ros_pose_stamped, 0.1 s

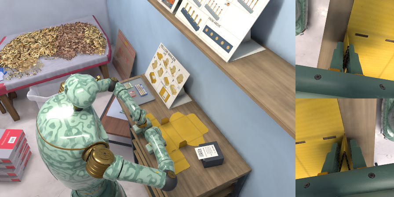R 417 -107 24, 13 0 -99, -99 -2 -13, 22. L 412 54 27, 14 1 -99, 99 2 14, 8. Base. Camera 21 -848 1346, 30 64 -71, 89 -46 -4
right_pose: {position: {x: 0.4170, y: -0.1066, z: 0.0237}, orientation: {x: -0.713, y: 0.698, z: -0.046, w: 0.047}}
right_gripper: {position: 0.0223}
left_pose: {position: {x: 0.4123, y: 0.0538, z: 0.0271}, orientation: {x: 0.696, y: 0.714, z: 0.052, w: 0.046}}
left_gripper: {position: 0.0079}
base: {forward: 0.0000, left: 0.0000, turn_left: 0.000}

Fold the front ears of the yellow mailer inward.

right_pose: {position: {x: 0.4161, y: -0.1021, z: 0.0240}, orientation: {x: -0.714, y: 0.697, z: -0.045, w: 0.049}}
left_pose: {position: {x: 0.4126, y: 0.0538, z: 0.0258}, orientation: {x: 0.696, y: 0.714, z: 0.052, w: 0.046}}
left_gripper: {position: 0.0075}
base: {forward: 0.0000, left: 0.0000, turn_left: 0.001}
